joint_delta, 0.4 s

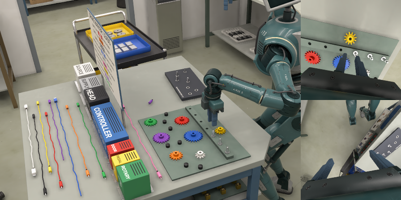R joints 156 43 -120 99 -43 103 -131, 355 -218 351, 0 0 -100, 0 100 0, 110. L joints 113 112 -99 114 87 -105 43, 251 532 87, 0 -1 -100, -65 76 -1, 26. Torso joints 336. Base. Camera -63 1774 986, 37 -77 -52, -92 -38 -8

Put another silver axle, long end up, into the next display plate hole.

R500499500499500501499500 L425514539479502539462500 T499
